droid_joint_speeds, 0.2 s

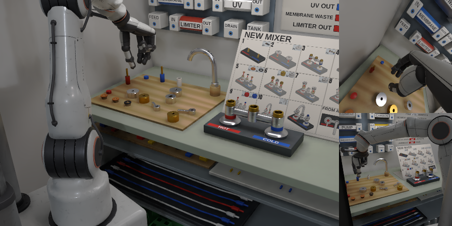R joints -44 12 94 -44 51 36, 567 410 132, 3 0 -100, 98 19 3, 31, tips 21 40 177, 34 93 178, 9 93 177, -14 57 94, -30 55 84. Torso joints 387. Base. Camera -274 -738 587, 59 68 -43, 74 -67 -4

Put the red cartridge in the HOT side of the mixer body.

[0.01, 0.20, -0.21, 0.58, -0.35, -0.82, 0.77, 0.000, 0.000, 0.000, 0.000, 0.000, 0.000, 0.000, 0.000, 0.000, 0.000, 0.000, 0.000, 0.000, 0.000, 0.000, 0.000, 0.000, 0.000, 0.00]
